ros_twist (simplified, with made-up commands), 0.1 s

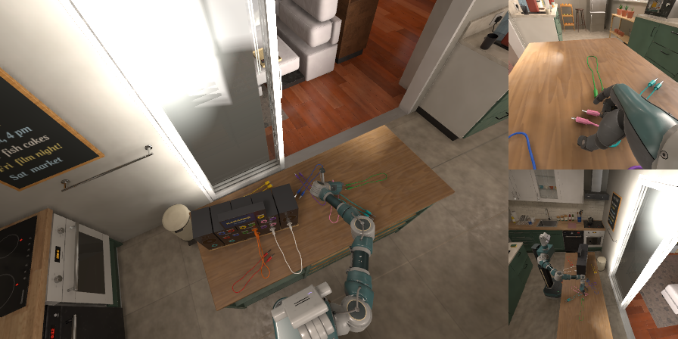R 728 -352 889, 54 -17 -83, -29 -96 1, 48, tips 16 4 124, 15 90 125, 7 44 74, -10 40 66, -21 39 59. Base. Camera 95 43 2213, 54 5 -84, -13 -98 -14

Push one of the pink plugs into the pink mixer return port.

twist: {linear: {x: -0.007, y: 0.021, z: -0.001}, angular: {x: 0.00, y: 0.00, z: 0.00}}
gripper: {position: 0.048}
thumb: {thumb_x: -0.011, thumb_y: 0.006, thumb_z: 0.002}
index: {index_x: 0.000, index_y: 0.000, index_z: 0.000}
middle: {middle_x: 0.000, middle_y: 0.000, middle_z: 0.000}
ring: {ring_x: 0.000, ring_y: 0.000, ring_z: 0.000}
little: {little_x: 0.000, little_y: 0.000, little_z: 0.000}
cmd_vel: {linear: {x: 0.000, y: 0.000}, angular: {z: 0.00}}
